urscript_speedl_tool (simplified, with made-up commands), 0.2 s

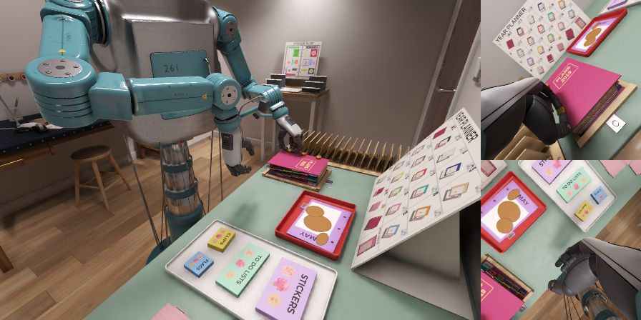R 17 296 605, 42 62 66, -33 79 -52, 30, tips 15 24 125, 21 70 126, 4 69 126. L 179 375 824, 1 100 0, -75 0 66, 5, tips 18 -32 106, 18 -60 108, 7 -44 66. Base. Camera 427, -1 44 90, 100 2 0

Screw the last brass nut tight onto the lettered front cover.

right: speedl(in_tool([0.000, 0.000, 0.000, 0.00, 0.00, 0.00]), a=5)
right: rq_move(175)
right: set_thumb([0.000, 0.000, 0.000])
right: set_index([0.000, 0.000, 0.000])
right: set_middle([0.000, 0.000, 0.000])
left: speedl(in_tool([0.009, -0.007, 0.001, 0.00, 0.01, 2.05]), a=5)
left: rq_move(255)
left: set_thumb([0.000, 0.000, 0.000])
left: set_index([0.000, 0.000, 0.000])
left: set_middle([0.000, 0.000, -0.009])
set_base([0.000, 0.000, 0.00])
